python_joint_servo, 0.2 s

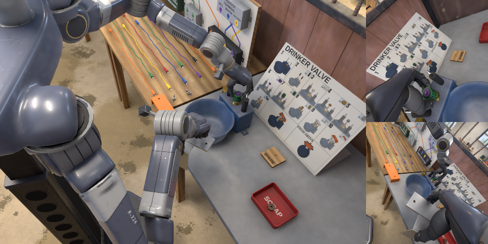R joints 57 51 -95 127 42 -74 20, 365 -65 233, 0 0 -100, 71 71 0, 83, tips 15 -2 125, 24 96 126, 6 96 126, -10 43 56, -22 42 51. L joints 37 75 -104 72 61 -38 30, 616 149 149, 0 0 -100, -94 35 0, 24, tips 14 -26 124, 24 -64 125, 6 -66 126, -10 -43 56, -22 -42 51. Torso joints 720. Base. Camera 215 -581 978, 15 61 -78, 97 -25 -1
right.servo_j([1.001, 0.897, -1.661, 2.216, 0.741, -1.285, 0.356])
right.gripper.move(0.083)
right.move_thumb(0.015, -0.002, 0.125)
right.move_index(0.024, 0.096, 0.126)
right.move_middle(0.006, 0.096, 0.126)
right.move_ring(-0.010, 0.043, 0.056)
right.move_little(-0.022, 0.042, 0.051)
left.servo_j([0.637, 1.308, -1.822, 1.261, 1.063, -0.665, 0.520])
left.gripper.move(0.024)
left.move_thumb(0.014, -0.026, 0.124)
left.move_index(0.024, -0.064, 0.125)
left.move_middle(0.006, -0.066, 0.126)
left.move_ring(-0.010, -0.043, 0.056)
left.move_little(-0.022, -0.042, 0.051)
torso.move(0.720)
base.move(0.000, 0.000, 0.000)

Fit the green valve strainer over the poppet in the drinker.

right.servo_j([1.000, 0.897, -1.659, 2.217, 0.741, -1.286, 0.357])
right.gripper.move(0.068)
right.move_thumb(0.017, 0.037, 0.123)
right.move_index(0.023, 0.076, 0.127)
right.move_middle(0.006, 0.077, 0.124)
right.move_ring(-0.010, 0.044, 0.055)
right.move_little(-0.021, 0.041, 0.051)
left.servo_j([0.635, 1.304, -1.823, 1.256, 1.061, -0.661, 0.519])
left.gripper.move(0.009)
left.move_thumb(0.016, -0.034, 0.123)
left.move_index(0.023, -0.060, 0.124)
left.move_middle(0.006, -0.062, 0.124)
left.move_ring(-0.011, -0.043, 0.055)
